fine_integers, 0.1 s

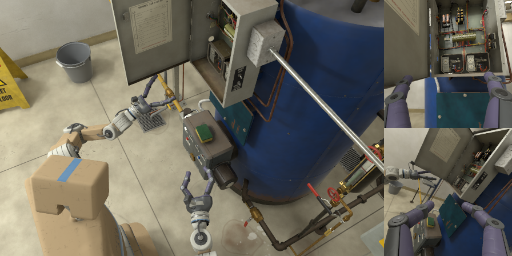R 439 -40 482, 42 91 0, 78 -37 50, 50, tips 0 -33 146, 0 33 146. L 521 407 430, 91 9 41, 10 -99 0, 126, tips 0 75 146, 0 -74 147. Camera 155 -467 1512, 29 48 -83, 88 -47 3
43886,-3963,48196,-13283,-14480,-18723,4968,0,-3321,14586,0,3307,14641,52074,40718,42995,-16607,-855,-25659,12610,0,7475,14585,0,-7394,14651

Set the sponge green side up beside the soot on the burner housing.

43859,-3978,48215,-13265,-14462,-18741,5008,0,-3333,14589,0,3316,14635,51486,38344,39955,-17509,-837,-25042,12610,0,7412,14628,0,-7487,14661
